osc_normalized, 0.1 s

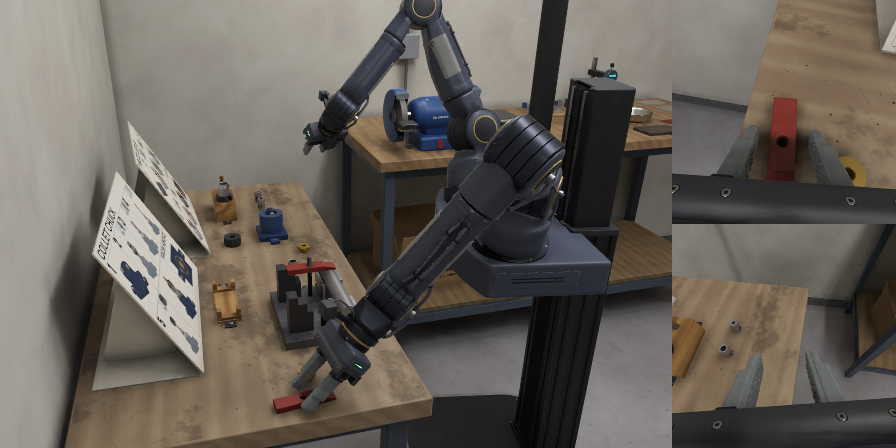R 473 -359 1046, 31 -66 -68, -91 -43 0, 42. L 516 489 870, 67 20 -71, 29 -96 0, 50. Base. Camera 510 1313 1542, -5 -91 -40, -100 6 0

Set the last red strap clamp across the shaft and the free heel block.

[0.000, 0.000, 0.000, 0.000, 0.000, 0.000, 0.24, 0.000, 0.000, 0.000, 0.000, 0.000, 0.000, 0.10, 0.000, 0.000, 0.000]
